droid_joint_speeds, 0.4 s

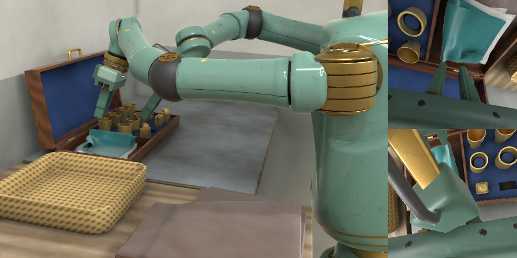R joints 116 10 -101 95 -132 79 -123, 584 50 107, 48 19 -85, 24 -97 -8, 29. L joints 98 6 -69 56 97 -121 -81, 694 91 102, 26 15 -95, -26 96 8, 23. Torso joints 199. Base. Camera 64 1033 411, 35 -89 -29, -92 -38 5

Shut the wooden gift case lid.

[0.04, 0.02, 0.00, 0.06, 0.02, 0.01, -0.04, 0.74, 0.01, 0.05, 0.01, 0.08, 0.07, -0.06, 0.09, 0.79, 0.000, 0.000, 0.000, 0.000]
